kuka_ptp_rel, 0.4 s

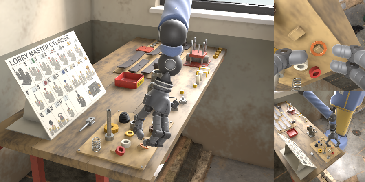R joints 97 13 -112 101 -51 -13 58, 768 169 24, 27 28 -92, -49 86 12, 39, tips 0 -32 159, 15 30 160, -15 30 160. Torso joints 683. Base. Camera 775 1105 629, 2 -91 -41, -100 -3 2

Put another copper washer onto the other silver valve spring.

PTP_REL {A1 0.07, A2 -2.95, A3 -1.67, A4 -1.42, A5 -2.04, A6 -1.51, A7 2.60}
GRIP(40.1)
SET_torso({t1 1.3})
SET_base({forward 0.0, left -0.1, turn_left -0.06})
